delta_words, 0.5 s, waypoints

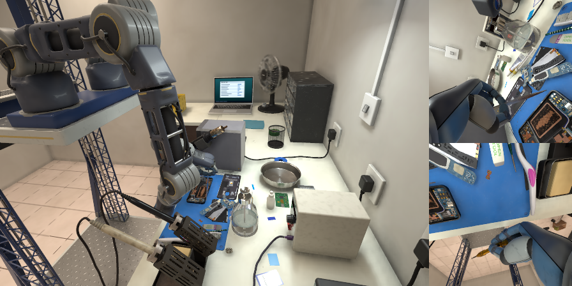R -194 456 510, -45 35 82, -21 85 -48, 0, tips 20 36 102, 21 49 106, 5 40 103, -9 32 50. L -45 433 609, 15 93 32, -98 11 13, 0, tips 15 -32 90, 16 -42 92, 6 -38 53, -8 -36 47. Camera 516, -3 45 89, 100 6 0

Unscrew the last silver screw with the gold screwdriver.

R left 12t496504498i498494498m500499499r500500500 L left 13 up 3 away 1t501497499i500502499m500501503r500501503
